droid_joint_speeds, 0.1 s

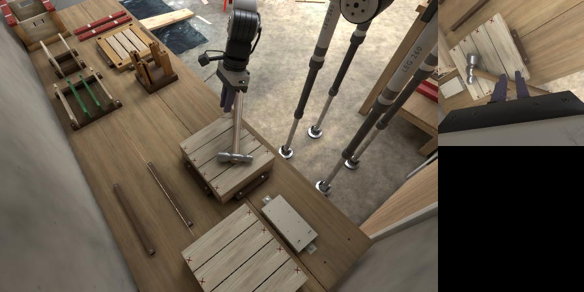R joints 84 101 -93 133 -98 63 68, 654 -84 137, 36 9 -93, -22 -96 -18, 18. Torso joints 655. Base. Camera 932 329 686, -27 -47 -84, -81 59 -7

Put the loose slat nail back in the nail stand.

[-0.23, 0.11, 0.00, -0.25, 0.36, 0.31, 0.43, 0.83, 0.000, 0.000, 0.000, 0.00]
